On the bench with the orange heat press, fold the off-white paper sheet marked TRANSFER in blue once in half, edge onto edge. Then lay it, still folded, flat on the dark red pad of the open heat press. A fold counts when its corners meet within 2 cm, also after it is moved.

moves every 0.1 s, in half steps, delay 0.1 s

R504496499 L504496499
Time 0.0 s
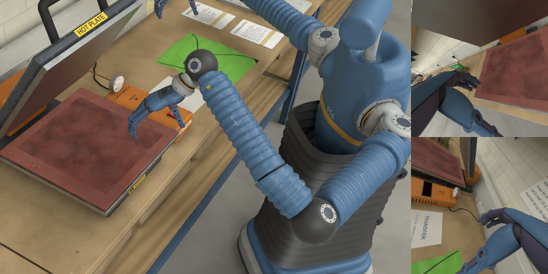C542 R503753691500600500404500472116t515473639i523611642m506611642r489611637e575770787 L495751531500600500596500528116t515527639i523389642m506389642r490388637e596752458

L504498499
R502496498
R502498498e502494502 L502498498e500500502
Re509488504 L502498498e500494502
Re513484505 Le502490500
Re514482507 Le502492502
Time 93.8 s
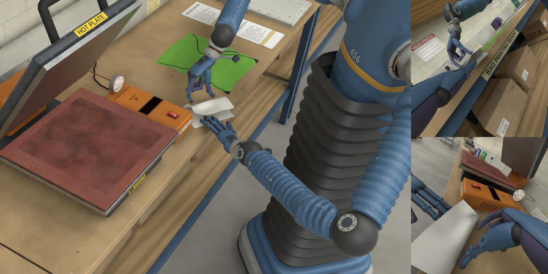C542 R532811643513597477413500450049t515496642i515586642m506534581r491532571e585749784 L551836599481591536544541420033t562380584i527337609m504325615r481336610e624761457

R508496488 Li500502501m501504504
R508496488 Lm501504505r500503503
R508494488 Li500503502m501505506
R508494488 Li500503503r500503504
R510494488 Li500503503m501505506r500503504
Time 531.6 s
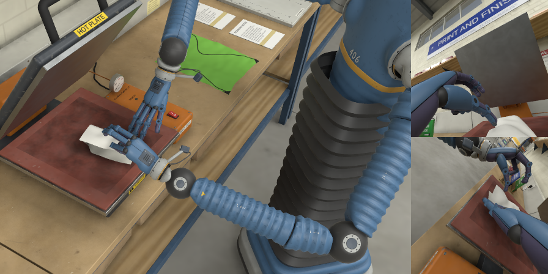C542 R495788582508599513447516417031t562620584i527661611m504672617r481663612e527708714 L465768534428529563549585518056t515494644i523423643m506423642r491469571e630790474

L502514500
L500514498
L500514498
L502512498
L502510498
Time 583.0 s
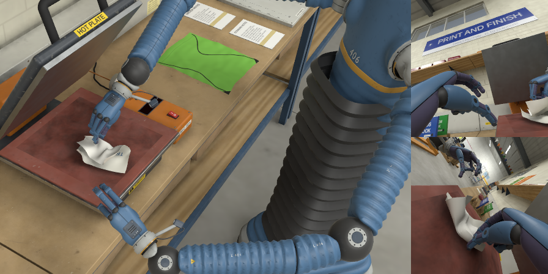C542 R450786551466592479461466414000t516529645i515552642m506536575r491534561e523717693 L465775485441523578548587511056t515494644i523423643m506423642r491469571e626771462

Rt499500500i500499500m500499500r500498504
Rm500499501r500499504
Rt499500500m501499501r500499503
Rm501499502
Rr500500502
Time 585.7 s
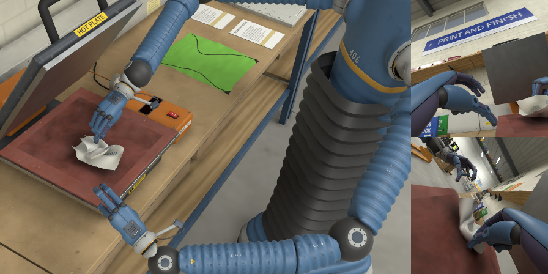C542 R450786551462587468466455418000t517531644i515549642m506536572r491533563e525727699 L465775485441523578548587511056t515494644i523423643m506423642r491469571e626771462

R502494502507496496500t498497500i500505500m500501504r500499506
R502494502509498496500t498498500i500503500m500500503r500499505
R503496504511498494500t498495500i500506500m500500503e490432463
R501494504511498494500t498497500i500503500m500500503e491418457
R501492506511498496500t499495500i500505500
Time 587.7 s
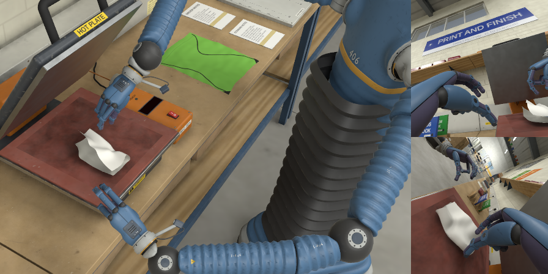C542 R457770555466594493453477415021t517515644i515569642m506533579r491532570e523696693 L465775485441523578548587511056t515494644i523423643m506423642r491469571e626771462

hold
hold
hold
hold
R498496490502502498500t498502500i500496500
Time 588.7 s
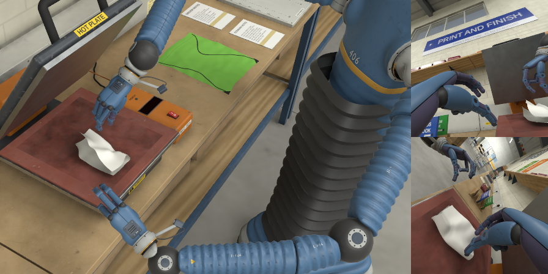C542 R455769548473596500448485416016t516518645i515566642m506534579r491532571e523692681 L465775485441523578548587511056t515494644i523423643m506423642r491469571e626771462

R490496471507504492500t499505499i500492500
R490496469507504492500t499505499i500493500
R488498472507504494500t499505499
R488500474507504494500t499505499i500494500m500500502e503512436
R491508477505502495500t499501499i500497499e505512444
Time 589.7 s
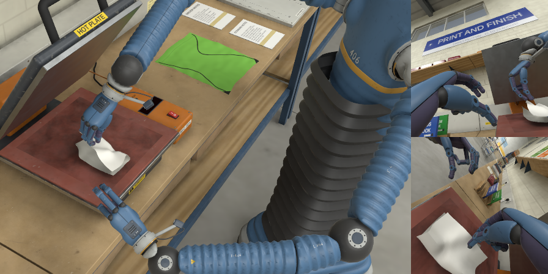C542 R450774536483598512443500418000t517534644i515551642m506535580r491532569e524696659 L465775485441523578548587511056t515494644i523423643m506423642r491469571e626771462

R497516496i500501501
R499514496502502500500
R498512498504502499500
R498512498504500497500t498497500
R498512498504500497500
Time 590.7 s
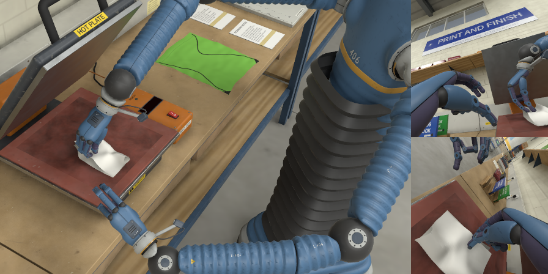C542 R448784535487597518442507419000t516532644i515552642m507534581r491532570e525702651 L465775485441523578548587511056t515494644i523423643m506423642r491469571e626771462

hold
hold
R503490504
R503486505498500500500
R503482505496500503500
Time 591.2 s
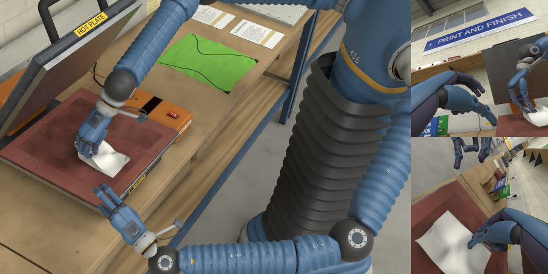C542 R448783534487598518442507419000t516532644i515552642m507534581r491532570e525701652 L465775485441523578548587511056t515494644i523423643m506423642r491469571e626771462

R503484505
R505482505496498501500
R507482505496498501500
R507480505496500503500
R509478504496500503500
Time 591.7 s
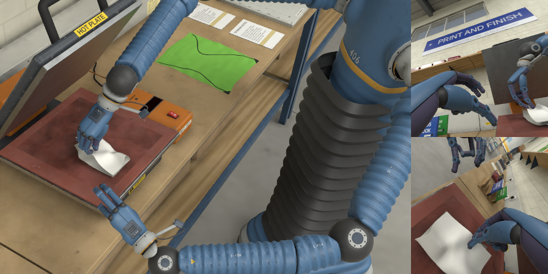C542 R449779535485598515443503418000t516532644i515552642m507534581r491532570e524699656 L465775485441523578548587511056t515494644i523423643m506423642r491469571e626771462

R509474506496500503500
R512474508496500503500
R517474511495500503500
R523474514495500503500
R526472517495502503500
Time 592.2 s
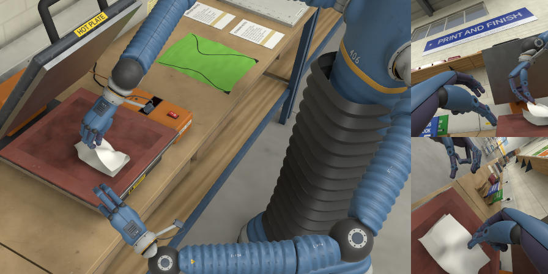C542 R452774536482598511443498418000t516532644i515552642m507534581r491532570e524694662 L465775485441523578548587511056t515494644i523423643m506423642r491469571e626771462

R526472517495504503500
R519482510
R508492507
Rm499500500
Rt499499499
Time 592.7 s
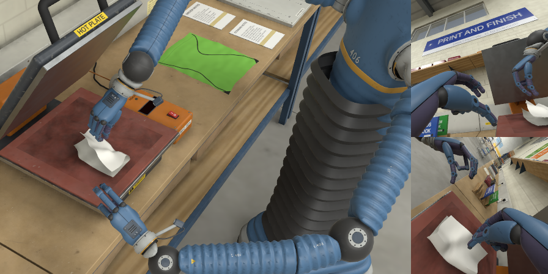C542 R456770538480598509441495419000t516532644i515552642m507534581r491532570e524691666 L466775485441523578548587511056t515494644i523423643m506423642r491469571e626771462

hold
Ri499501500
Rt511504499i498515503m500499507r500499502
Rt542522491i498548502m498510539r500498520
Rt557545474i504583488m496564566r496531561
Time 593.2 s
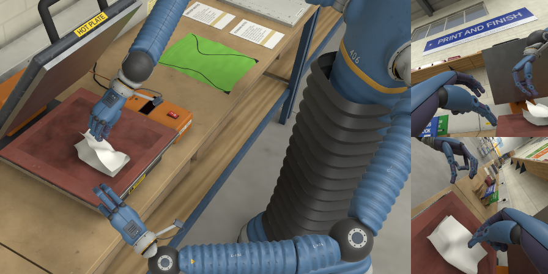C542 R455770538480598509441495419000t523536643i514560644m506534585r491531572e524691666 L466774485441523578548587511056t515494644i523423643m506423642r491469571e626771462

Rt545562456i509584472m494621541r492596561
Rt514560450i510556472m499619502r491624524
Rt489543464i509523483m504570476r495595486
Rt489520483i505511489m504522484
Rt488509496i503507493m502509491r500512489
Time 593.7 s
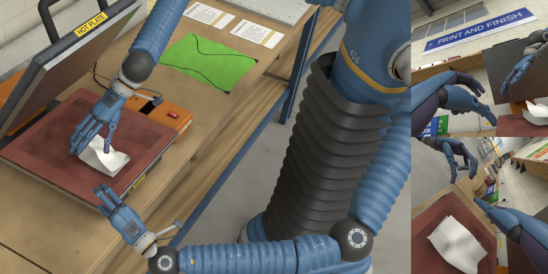C542 R455770538480598509441495419029t571615586i525655618m503663627r482652622e524691666 L465775485441523578548587511056t515494644i523423643m506423642r491469571e626771462

R504498509498500500500m500508491r499508492
R519506541489496496500
R534514577482494493500
R541518600478492490500r500501499
R543518599478492490500e501532622 L501494506
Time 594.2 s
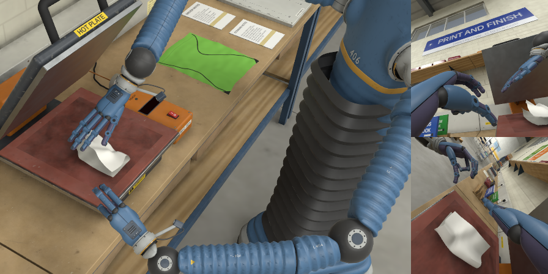C542 R460772548483598500443490418032t562620584i527661611m504672617r481662613e523694686 L465775485441523578548587511056t515494644i523423643m506423642r491469571e626771462

R538522594478492490500e508534617
R528526586480492492500e511540602 L502496500
R512534575483494497500e511546581
R497538562486496503500e511542561 L502496500
R489538553489496504500
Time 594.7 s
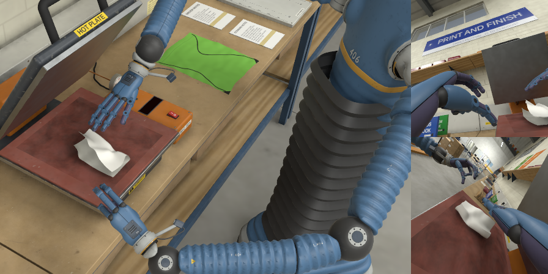C542 R467779567488598482448478417032t562620584i527661611m504673617r481663612e525701709 L466775484441523578548587511056t515494644i523423643m506423642r491469571e626771462

R487544548491496504500
R485530526493498504500
R488526502
R491524488498500502500
R493522485
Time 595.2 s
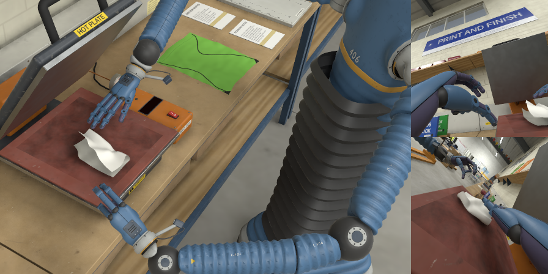C542 R463789575485595474451470418032t562620584i527661611m504673617r481663612e527711716 L466774485441523578548587511056t515494644i523423643m506423642r491469571e625771462

R493516487498500500500
R494512489
R496512491
R496510491
R494508491 L501496504
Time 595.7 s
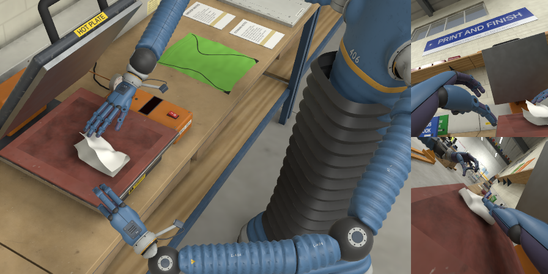C542 R461794571485595474451469418032t562620584i527661611m504673617r481663612e526714712 L466775484441523578548587511056t515494644i523423643m506423642r491469571e626771462

R494508491
R496508491
R496508491
R496508493
R496508493
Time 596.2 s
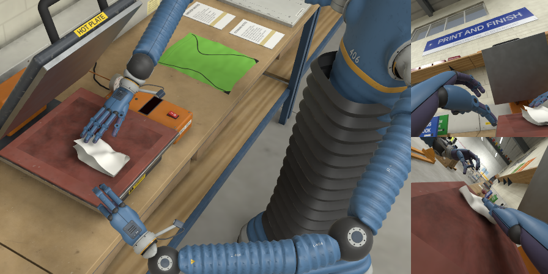C542 R459797568484595474451469418032t562620584i527661611m504673617r481663612e525715708 L465775485441523578548587511056t515494644i523423643m506423642r491469571e625771462

R496506493
R498506492
hold
R502500500
hold
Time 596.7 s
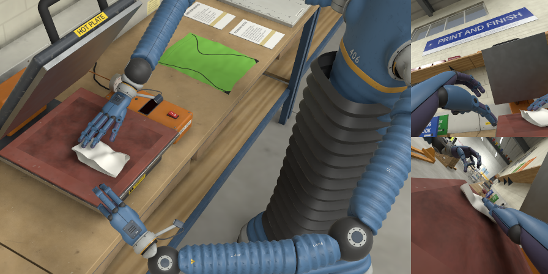C542 R458800566485595474451470418032t562620584i527661611m504673617r481663612e525717706 L465775485441523578548587511056t515494644i523423643m506423642r491469571e625771462

hold
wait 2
R502498500498500502500
R500502498496500503500
R499504496495500503500
R499504496
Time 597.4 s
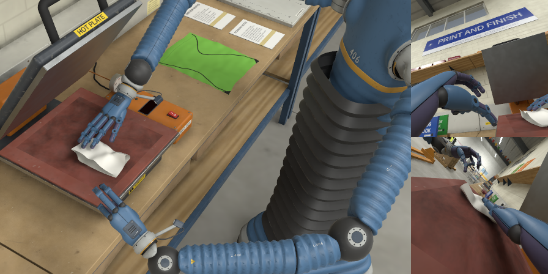C542 R457800565483595473452468419032t562620584i527661611m504673617r481663612e525718706 L465775485441523578548587511056t515494644i523423643m506423642r491469571e625771462

R499504496496500503500
R499502494495500503500
R499504496
R499504496496500503500
R499502494496500503500
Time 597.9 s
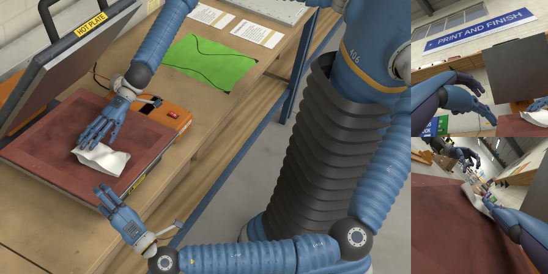C542 R456802563482593469452464420032t562620584i527661611m504673617r481663612e525724706 L465775485441523578548587511056t515494644i523423643m506423642r491469571e625771462

R499504494496500503500
R499502494496500501500
R499502494496500501500
R499502494496500503500
R499502496
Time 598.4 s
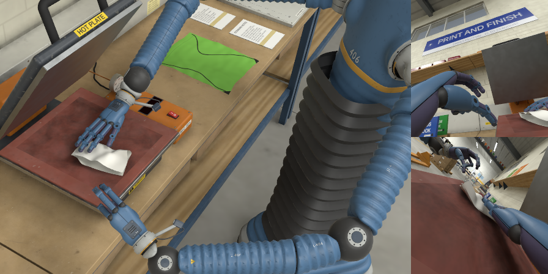C542 R455803561480592466453461421032t562620584i527661611m504673617r481663612e526729705 L465775485441523578548587511056t515494644i523423643m506423642r491469571e625771462

R500502498498500500500
hold
hold
hold
R505488503500502500500
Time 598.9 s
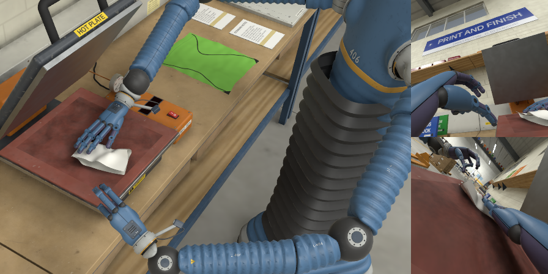C542 R454804560479591465453460421032t562620584i527661611m504673617r481663612e526730704 L465775485441523578548587511056t515494644i523423643m506423642r491469571e625771462

R507482503502502500500
R507480503502502500500
R505480503502502500500
R507480503502504498500
R509478502504504497500
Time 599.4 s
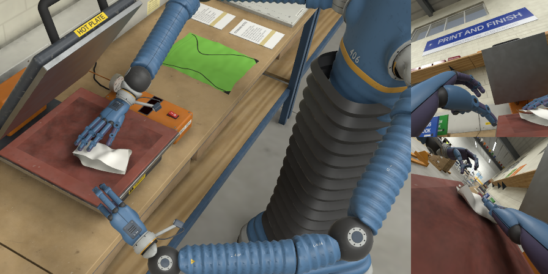C542 R455801560479592467452461422032t562620584i527661611m504673617r481663612e526729705 L465775485441523578548587511056t515494644i523423643m506423642r491469571e625771462

R511478502504506497500
R511474504502506500500
R515474503502508500500
R516472501502508500500
R523470501504512497500
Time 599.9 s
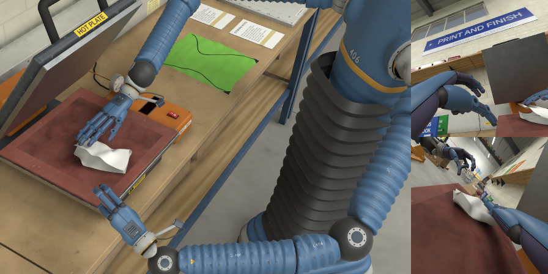C542 R457795560479593470447463424032t562620584i527661611m504673617r481663612e526728706 L465775485441523578548587511056t515494644i523423643m506423642r491469571e625771462

R531468504504518497500
R547474509502526498500
R558480514500534500500
R561486520500538502500
R559496520500538502500
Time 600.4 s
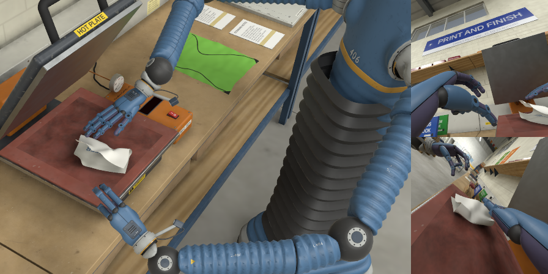C542 R467789562476594476432466435032t562620584i527661611m504673617r481663612e528734709 L465775485441523578548587511056t515494644i523423643m506423642r491469571e625771462

R556510523500538502500
R551522528498538502500
R549530529499538504500e499510484
R545532527501536504500e480444472
R528516519501522504500e478432474
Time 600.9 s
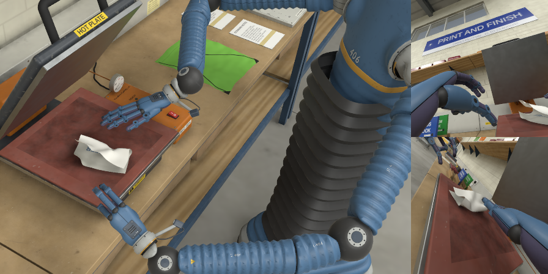C542 R481793568467593485414463464032t562620584i527661611m504673617r481663612e529742709 L465775485441523578548587511056t515494644i523423643m506423642r491469571e625771462

R510504508502508502500
L503494504
R501498504
hold
Lt516492501i501489501m500496501r500500501
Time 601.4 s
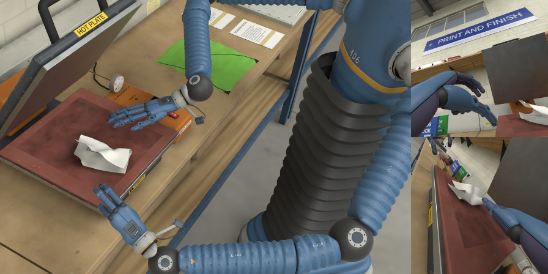C542 R484796570464593489412462472032t562620584i527661611m504673617r482663612e527733706 L465774485441523578548587511056t515494644i523423643m506423642r491469571e625771462

R500496502 Lt550466494i502467499m500473505r500504517
Lt565436475i503434482m499438498r497475558
Lt546415453i502434472m498427486r492411564
Lt508422447i501457476m498436472r491371524
Lt483449464i500485489r494393483
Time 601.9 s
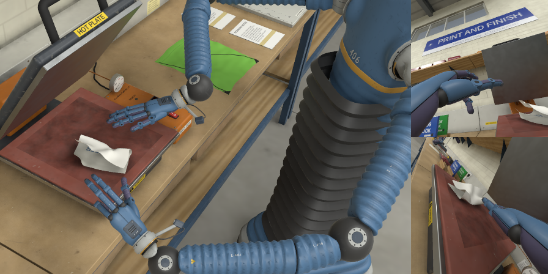C542 R484796570464593489412462472032t562620584i527661611m504673617r482663612e527733706 L466775485441523578548587511051t586418610i527352623m505353638r486417641e625771462

Lt480476485i500492492m500485487
Lt486491497m500495495r500488489
R501498504 L500496502t493496498m500498497r500498497
R489506508502494502500 L496502499494500499500
R477516515507486503500e499486506 L489506496485502497500t499499499m500499499
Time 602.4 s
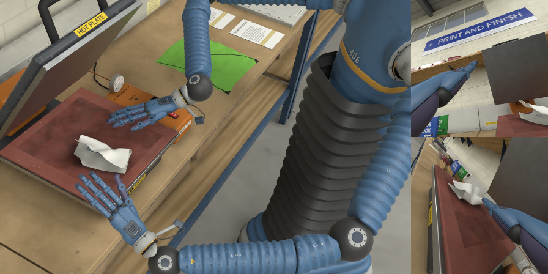C542 R484796571464593489412462472032t562620584i527661611m504673617r482663612e527733706 L465775485441523578548587511032t563381585i527340612m504328618r482338613e625771462

R469520519509480504500e496466511 L485508495481502498500m500500499
R469520519509480504500e495458503 L484508493479502498500
R468520515509482504500e493454495 L486512493479502496500m500501500
R469518510509484504500e490444484 L488508490481502496500
R479516498507488503500e491460477 L486510493481502498500
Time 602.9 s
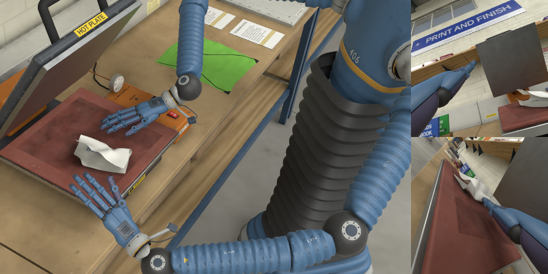C542 R475802574462592491419462454032t562620584i527661611m504673617r482663612e525721708 L461779482444538574550586494031t562380584i527339611m504328617r482338612e619764462

R487510486502494502500e494490471 L487510495479502498500
R494506481e495504475 L485508495479500498500
R496500480 L485508495479500496500
R500502480500502498500 L485512497481502496500
R500494480498504500500 L484506493481502498500
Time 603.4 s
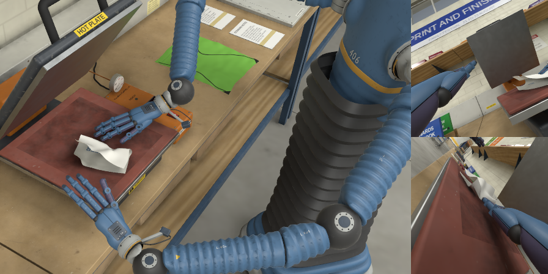C542 R472806570462592492422463450032t562620584i527661611m504673617r482663612e524720701 L457785480446552566552583478031t562380584i527339611m504328617r482338612e613758463

R500494482498506500500 L487508495479502498500
R503498483500506500500 L487510495479502496500
R504496481500506500500 L487508495481502496500
R504498481500506500500 L487510495481502498500
R502498481500506500500 L485512497479500498500
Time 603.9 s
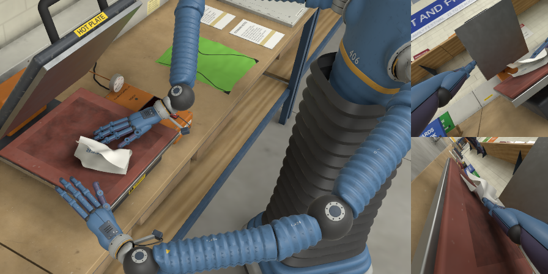C542 R472805565462592493419463455032t562620584i527661611m504673617r482663612e523721695 L452788477448564557553576463031t562380584i527339611m504328617r482338612e606753466

R502496481500506502500 L485512497479500496500
R503496483500508502500 L485512499480500494500
R503496483500506500500 L486514501480500494500
R502496481500506500500 L486516503482498493500
R500496482500506500500 L486518503482498492500
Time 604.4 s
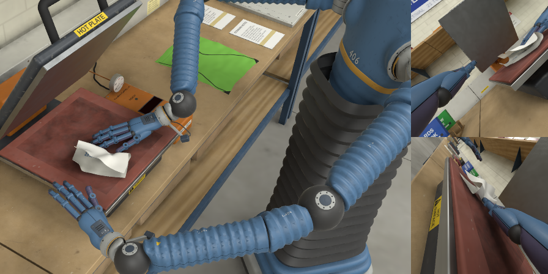C542 R472806559461592496416463459032t562620584i527661611m504673617r481663612e522722688 L448794475451575545556566450031t562380584i527339611m504328617r482338612e600748469

R502496481500506500500 L487522507483496489500
R500496482500506500500 L488520509483496489500
R498496482500506500500 L489524508483496487500
R500496482500506502500 L488522509483496487500
R500496482498506502500 L486520509485496489500
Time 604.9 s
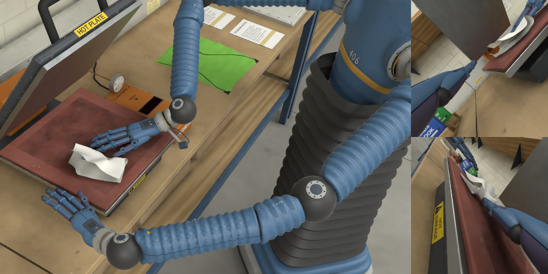C542 R472805554461592498414463464032t562620584i527661611m504673617r482663612e522723680 L444802475458585532564552443031t562380584i527339611m504328617r482338612e594744474

R498496482498506500500 L488522509485496489500
R500496482500504500500 L490522510485496489500
R502496481500504500500 L491518514488496492500
R500496482500506500500 L496512511493496495500
R500496482500506500500 L500508510495498497500
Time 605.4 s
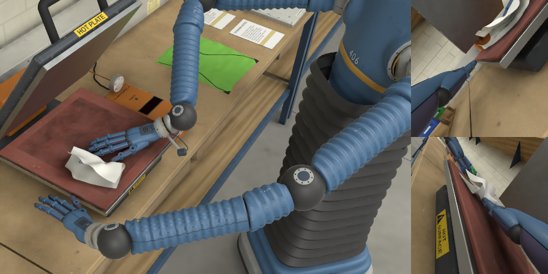C542 R471806549461592500413463468032t562620584i527661611m504673617r482663612e522724675 L441809476465591521569540440031t562380584i527339611m504328617r482338612e589742478

R500496482500506500500 L502504510
R498496482500506500500 L502502512
R500496482500506502500 L502502512
R501496484500506502500 L504500509
R502496489 L504498507
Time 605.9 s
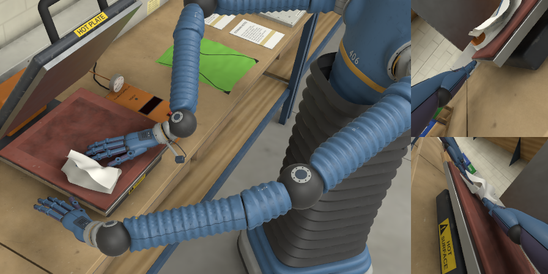C542 R470805543461592502411463473032t562620584i527661611m504673617r482663612e523725667 L440812478466592519570538440031t562380584i527339611m504328617r482338612e589743480

R502496498
hold
hold
hold
hold
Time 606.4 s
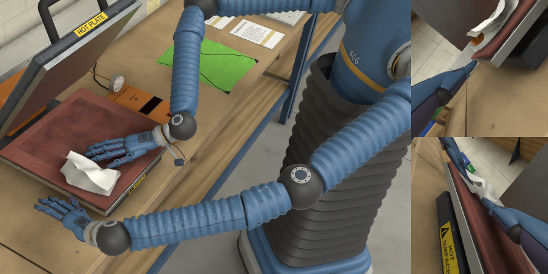C542 R470805542461592503411463474032t562620584i527661611m504673617r482663612e523725665 L440812478466592519570538440031t562380584i527339611m504328617r482338612e589743480

L505494503
L507492503
hold
hold
hold
R499496494500502500500 L501500506
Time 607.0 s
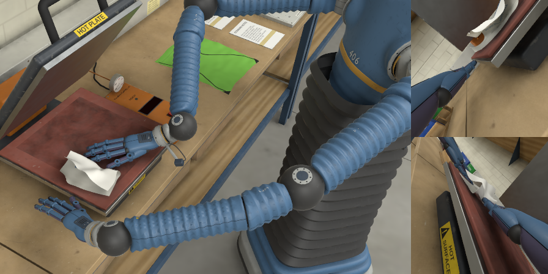C542 R470805542461592503411463474032t562620584i527661611m504673617r482663612e523725665 L441812478466592519570538440031t562380584i527339611m504328617r482338612e589743479

R495496487 L501502506
R495496485500504500500 L501500504
R495496485498504500500 L502496502
R497496484498504500500
R495496485500504500500
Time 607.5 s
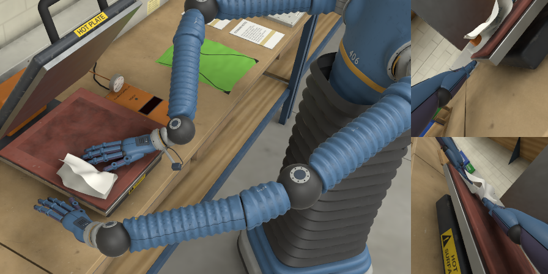C542 R469806538461592504410463477032t562620584i527661611m504673617r482663612e524726660 L440813478466592519570538440031t562380584i527339611m504328617r482338612e588743480

R495496485500504500500
R495496485500504500500
R495496485500504500500
R495494485
R497494484498504500500
